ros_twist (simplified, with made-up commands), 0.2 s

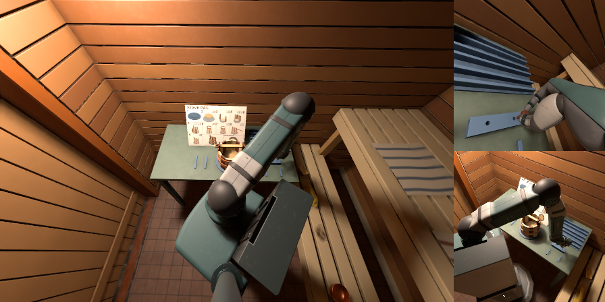R -5 -518 884, 0 0 -100, -15 -99 0, 1, tips 15 35 123, 16 59 124, 7 44 64. Base. Head -55 56. Camera -20 114 1746, 32 -46 -83, -82 -57 0

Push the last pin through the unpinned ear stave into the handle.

twist: {linear: {x: 0.000, y: 0.001, z: 0.245}, angular: {x: 0.00, y: 0.00, z: 0.00}}
gripper: {position: 0.000}
thumb: {thumb_x: 0.000, thumb_y: 0.000, thumb_z: 0.000}
index: {index_x: 0.000, index_y: 0.000, index_z: 0.000}
middle: {middle_x: 0.000, middle_y: 0.000, middle_z: 0.000}
cmd_vel: {linear: {x: 0.000, y: 0.000}, angular: {z: 0.00}}
head: {pan: 0.00, tilt: 0.00}
